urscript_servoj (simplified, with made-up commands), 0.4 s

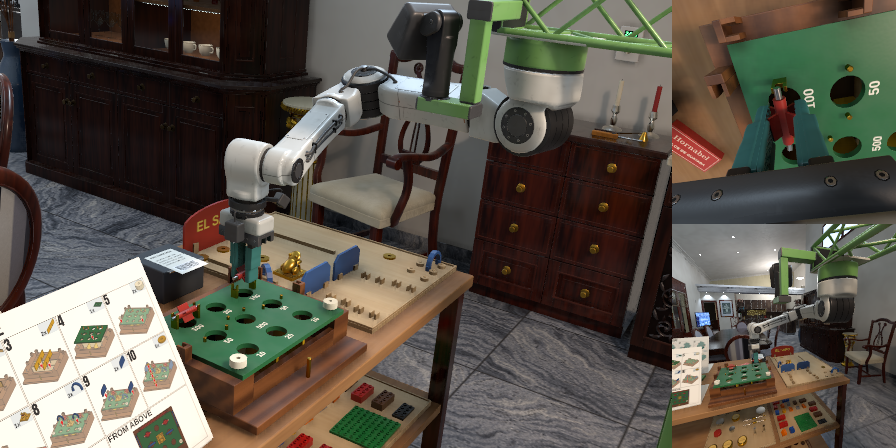R joints 11 90 -107 110 84 -74 10, 748 293 127, 0 0 -100, -100 0 0, 23. Torso joints 477. Base. Camera -61 1319 720, 48 -80 -35, -84 -54 8
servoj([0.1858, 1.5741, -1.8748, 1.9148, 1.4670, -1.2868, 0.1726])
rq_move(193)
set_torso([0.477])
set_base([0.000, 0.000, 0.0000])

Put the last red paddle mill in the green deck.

servoj([0.1833, 1.5645, -1.8818, 1.9102, 1.4564, -1.2830, 0.1734])
rq_move(226)
set_base([0.000, 0.000, 0.0002])
